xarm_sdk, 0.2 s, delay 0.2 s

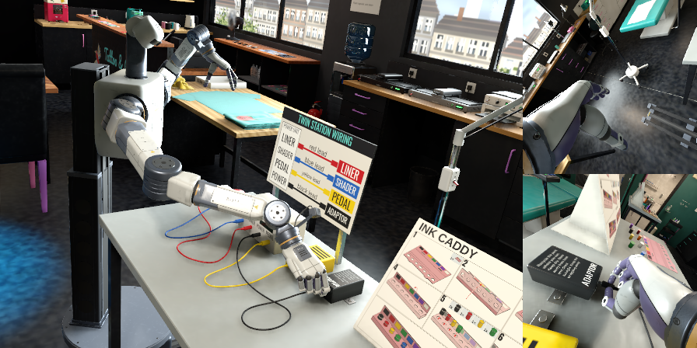R 699 -635 22, 29 0 -96, 51 -84 15, 1, tips 17 34 106, 19 56 108, 7 45 63, -10 43 56, -22 42 51. L 300 360 322, 0 0 -100, -100 0 0, 96, tips 15 12 123, 21 -106 124, 4 -106 125, -13 -107 122, -28 -104 102. Base. Camera 536 -1699 726, -1 94 -35, 99 5 11
right.set_servo_cartesian([698.8, -634.8, 22.1, 171.1, -14.1, 33.5])
right.set_gripper_position(8)
right.move_thumb(17.4, 34.4, 106.4)
right.move_index(18.9, 55.9, 108.2)
right.move_middle(6.8, 44.8, 62.7)
right.move_ring(-10.5, 42.7, 55.9)
right.move_little(-22.0, 41.9, 51.1)
left.set_servo_cartesian([300.0, 359.7, 322.0, 180.0, 0.0, -90.0])
left.set_gripper_position(850)
left.move_thumb(15.1, 12.0, 123.1)
left.move_index(21.1, -105.7, 124.2)
left.move_middle(4.0, -106.2, 125.3)
left.move_ring(-12.5, -106.9, 121.5)
left.move_little(-28.1, -104.4, 102.2)
base.move(0.0, 0.0, 0.0)

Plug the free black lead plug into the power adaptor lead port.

right.set_servo_cartesian([702.3, -632.0, 22.1, 171.1, -14.1, 33.5])
right.set_gripper_position(0)
right.move_thumb(18.9, 41.5, 103.3)
right.move_index(19.9, 50.0, 104.3)
right.move_ring(-10.7, 43.0, 55.6)
right.move_little(-21.3, 41.1, 51.7)
left.set_servo_cartesian([299.9, 359.7, 322.0, 180.0, 0.0, -90.0])
